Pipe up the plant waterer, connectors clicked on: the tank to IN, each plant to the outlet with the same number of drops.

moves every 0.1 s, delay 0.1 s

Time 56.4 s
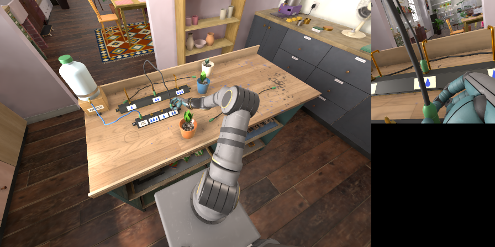C552 R479647391417551477472499596003t516528590i516548592m506538553e542572321 E475552

hold
hold
hold
hold
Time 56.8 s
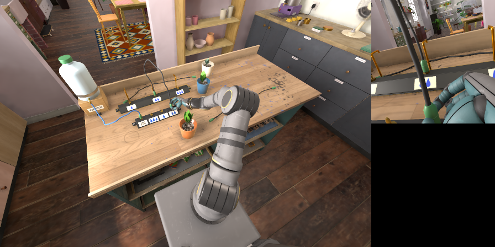C552 R479646390417550476472500596002t515528590i516548592m506538553e542572321 E475552

Rt502517490i504484488
Rt501512494i502488492m500501499
Rt500505498i501495497m500500499
Rt500499500i499500500m500499500
Ri499501500m500499501
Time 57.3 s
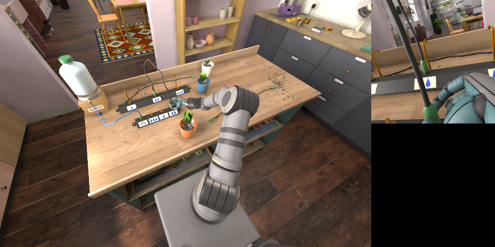C552 R479646390417550476472500596003t515528590i516548592m506538552e542572321 E475552

Rt501499500i500502500
Rt500498500i500502500
Rt500495500i499506500m500500501
Rt499493501i499507500m500500505
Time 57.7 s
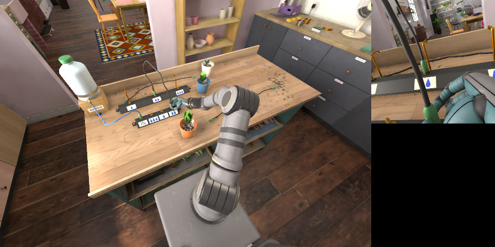C552 R479646390417550476472500596006t515525590i515550592m506537553e542572321 E475552

Rm500499506
Rt499500500m500499506
R501500500t500502500m500500505
R503499501
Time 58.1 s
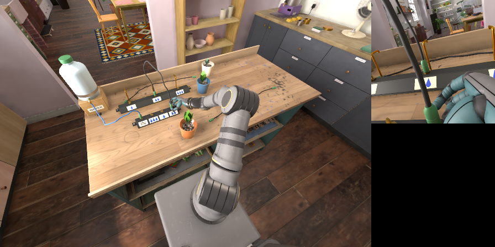C552 R479646390417551476472500596015t514519591i514557592m506536559e542572321 E475552

R505498502
R511496503t500501500
R517494503501500499500
R527492503502499499500i500499500
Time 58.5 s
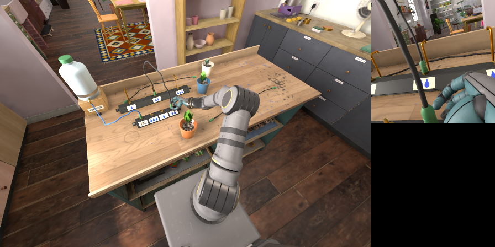C552 R481646391417551476472500596013t514521591i514557592m506537562e542572321 E475552

R536489501503498498500
R546487499505496497500
R552486495506493496500
R558489492506491496500
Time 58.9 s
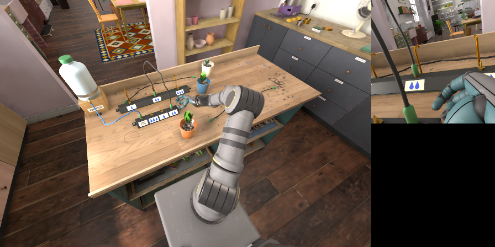C552 R490643391418553476471497596012t514522591i514556592m506537562e544570319 E475552

R560492488506488496500
R562497486505487496500
R563501484503486495500
R563505483502486495500
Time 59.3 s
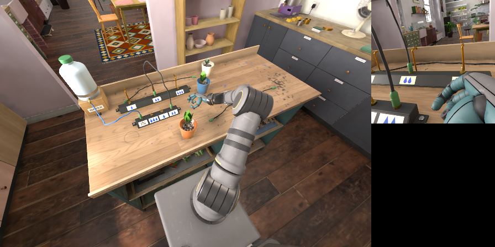C552 R509640388424558472460492591012t514522591i514556592m506537562e549570316 E475552

R562508483501487494500
R558510483500489494500
R554511483499490494500
R546510485498492494500
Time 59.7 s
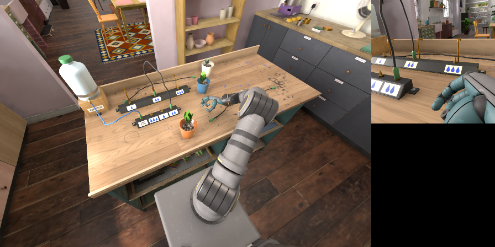C552 R529642382432563463447493585012t514522591i514556592m506537562e555575317 E475552

R538508488498494494500
R527506492
R518504495499497497500
R510503497
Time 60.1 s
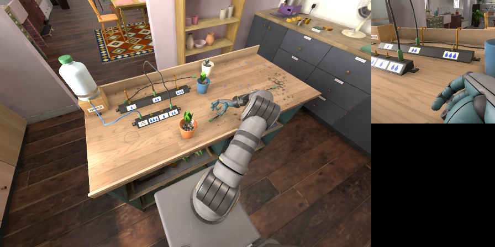C552 R542645378439566457441498581012t514522591i514556592m506537562e558579317 E475552

hold
hold
hold
hold
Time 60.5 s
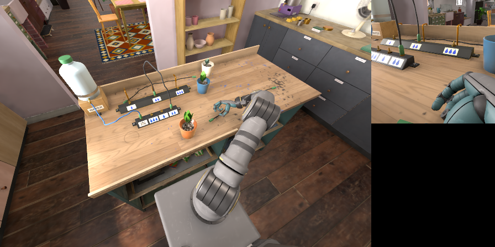C552 R546646377441567455439499580012t514522591i514556592m506537562e559580317 E475552

R497501499
R493504496
R487508492
R483512488499501500500
R481514487
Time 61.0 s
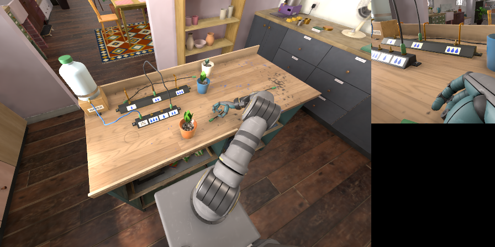C552 R543648375441567455439499580012t514522591i514556592m506537562e559579317 E475552

R482516487
R486516490
R491515494
R496512497
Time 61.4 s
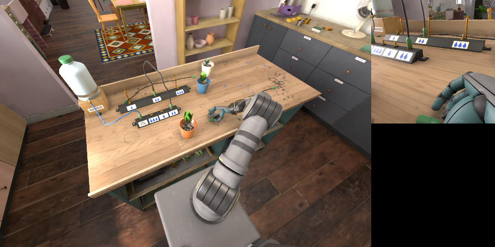C552 R538653372440567455440500580012t514522591i514556592m506537562e558576316 E475552

R498508499
R499505500
Rm499500502
hold
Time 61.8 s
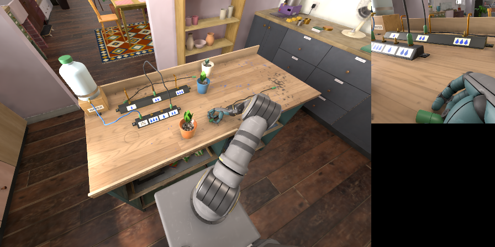C552 R537655371440567455440500580012t514522591i514556592m506536560e558577316 E475552

Rm499500503
Rt500502500i500497500
Rt501505500i501495500m500500502
Ri501495500
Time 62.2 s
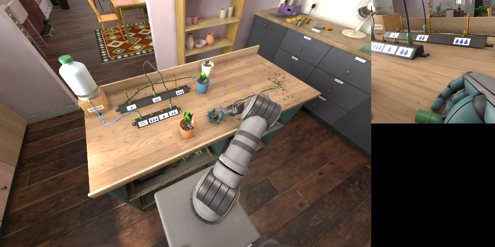C552 R537655371440567456440500580010t514523591i514555592m505536561e558577316 E475552

Rt500499500i501494500
Ri500495500
Ri500495500
Ri501494500
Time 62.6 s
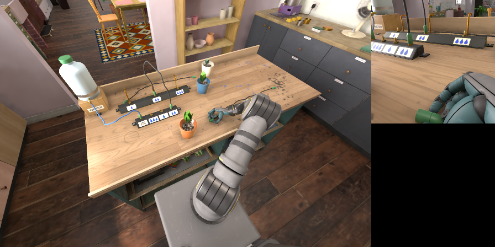C552 R537655371440567456440500580007t515523591i515549592m505536561e558577316 E475552

Rt500505498i501496497
Rt501514494i502488492m500501499
Rt503522489i504482486m500500498
Rt503523487i504481485m500500498
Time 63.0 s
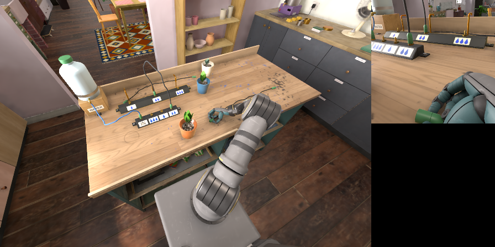C552 R537655371440567455440500580004t515524591i517546591m505537560e558577317 E475552

R500498500t503523486m500500497
R500495500t503523486i505480485
R500488500t502522487i504481486m500500497
R500483500t502518490i504483489
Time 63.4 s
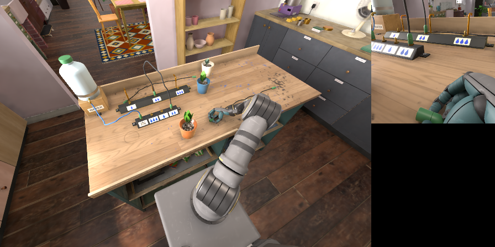C552 R537655371440567455440500580003t515526591i516546592m505537557e558577316 E475552

R500478500t501513493i503487492m500500498
R500478500t501512494i502488493m500500498
R499481500m500500498
R499486500m500501498
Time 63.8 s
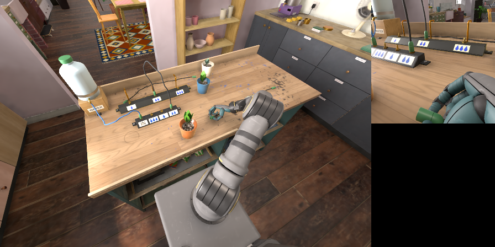C552 R537648371440567455440500580003t515526591i516546592m505537554e557574315 E475552

hold
hold
hold
hold
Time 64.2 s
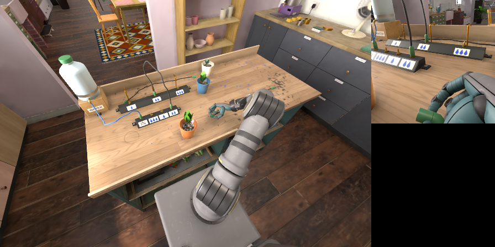C552 R537646371440567455440500580004t514526591i517546592m505538553e556572314 E475552

R497497501500500499500
R492494502500501498500
R483488503501502497500
R474482504501503496500
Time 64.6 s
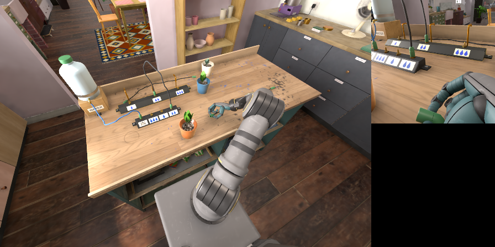C552 R536645371441567456441501580004t514526591i517546592m505538553e556571313 E475552

R462475505502504494500
R453469507503504493500
R445465507505504492500
R441462506507503491500
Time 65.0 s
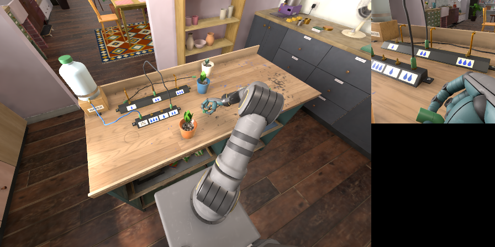C552 R527639373443571459444502583004t514526591i517546592m505538553e549563310 E475552

R438462504509501491500
R437462502511499491500
R436464501513498491500t503512494
R435465501514497492500
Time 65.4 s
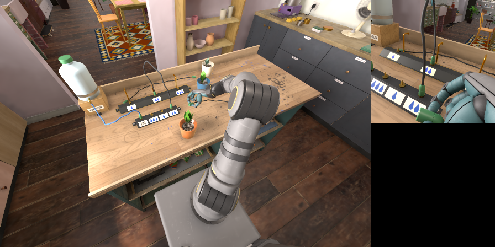C552 R505626375451581468445500584004t514526591i517546592m505538553e539553302 E475552

R435467500514496493500
R434468499514495494500
R434469498515494495500
R433469498516493495500
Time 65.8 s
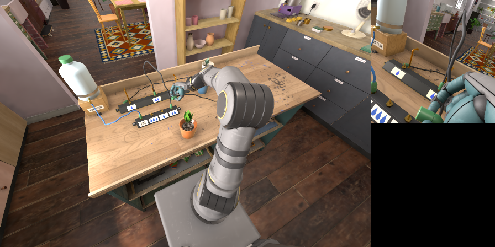C552 R485615375459589479441492580004t515526591i517546592m505538553e530548295 E475552

R432470497516493495500
R432471498517494495500
R432472498518495495500
R432473499519495495500
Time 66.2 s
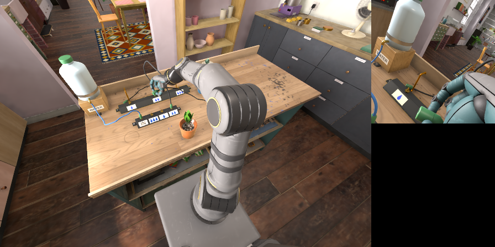C552 R464606375466594492435482574004t515526591i517546592m505538553e525546291 E475552

R431474499519495495500
R431476500520496495500
R432478500521496494500t503514493i502486491
R435481501521497493500t503517492i502485490
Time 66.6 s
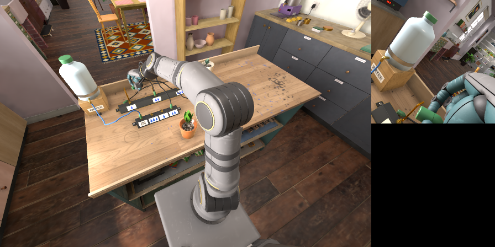C552 R442598376472595510429472565004t515526591i517546592m505538553e519547291 E475552

R441488504520498491500t503519490i503483488
R449497507519499490500t502521488i505482487
R460509512518500487500t502522487i505480485
R469519515517501484500t501523486i505479484
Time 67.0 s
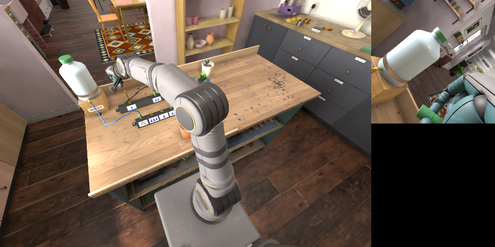C552 R424595378481593530425466557003t517526591i516546592m505538553e509550294 E475552

R477527518516503482500
R482533520515504480500
R487536522515504480500
R491538522515504480500
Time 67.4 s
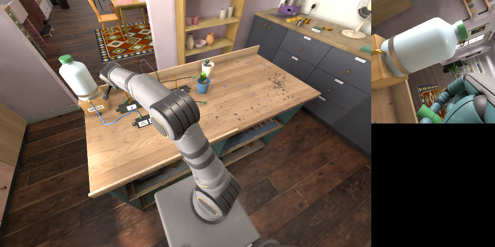C552 R417602383497590544421471554003t517527591i516546592m505538553e496556295 E475552

R494540523515503479500
R497542523515503479500
R501544523514503479500t500519489i504482486
R503545523514503479500t499515492i503485490m500500499
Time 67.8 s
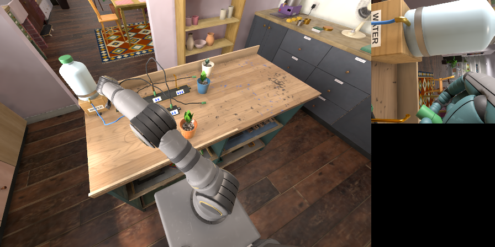C552 R416616392522578559417483553003t517527591i516546592m505538553e483565296 E475552

R505545523514503480500t499513493i503486491
R505544523513503480500t499511495i502488493
R505540520512502482500
R504534517510502485500m500500501
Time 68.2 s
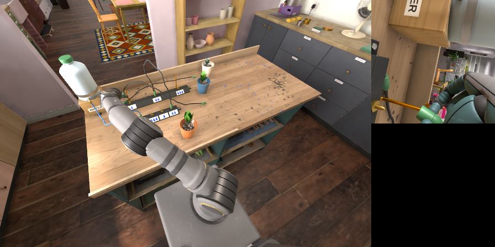C552 R418630399540562568416494555004t516526591i516546592m505538552e473579297 E475552

R504525512507501489500t501512494
R503516509505501493500
R503509505
hold
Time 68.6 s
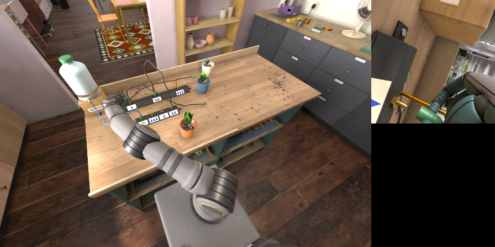C552 R419638403548551572417500556004t516526591i516546592m505538553e470591299 E475552

R501501501
R501499501500500499500
R501499501
hold
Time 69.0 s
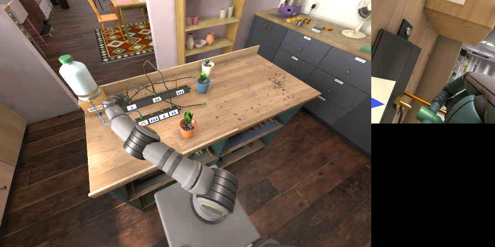C552 R419639404548550572417500556004t516526591i516546592m505538553e469592300 E475552

R501500500
hold
R501502501
R501504501
R501508502
R501510501
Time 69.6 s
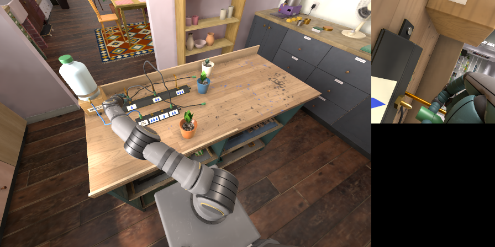C552 R419639404549550572417501556004t516526591i516546592m505538553e469593300 E475552

R500510500
R500508499
R500507498
R500507497t500513494i502487492
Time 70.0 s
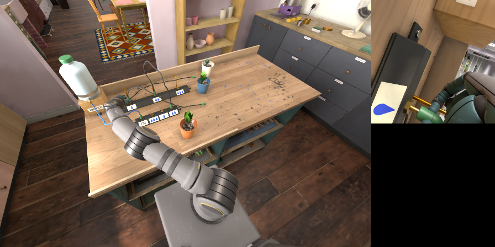C552 R419642404549550572417501556004t516526591i516546592m505538553e469595300 E475552

R500508497t501515493i503485490
R500509498t501518491i503483488
R501510499t502520489i505482486
R501510499t502521488i505480484
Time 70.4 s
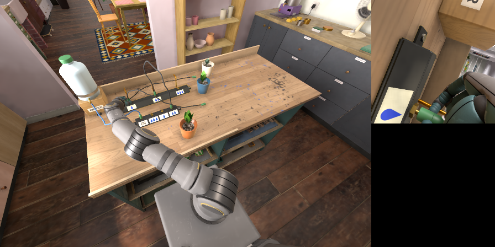C552 R419644403549549572417500556004t515526591i515546593m505538553e468596300 E475552

R501507499t503523486i506478482
hold
Ri506478481
hold
hold
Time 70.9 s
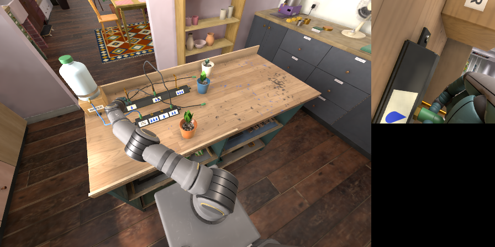C552 R418645404548549572417500556003t515526591i515547593m505538553e468597300 E475552

R501503500
R501500500t502518490i504482487
Rt501506497i502493496
R501500500t500499500i500501500
R501500500t500499500
Rt499498500i499501500
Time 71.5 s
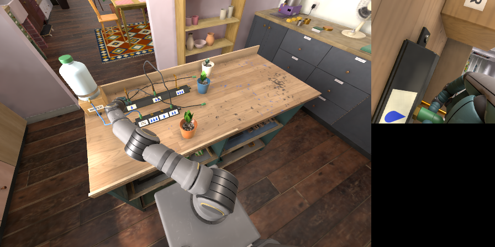C552 R419645403549550572417500556005t515525591i516548593m505538553e468596300 E475552

Rt499498500i499502500
Rt499495499i499506499m500500501
Rt500494499i499510498m500499505
Rt500497499i499507498m500498506
Rt500501500i500503499m500499506
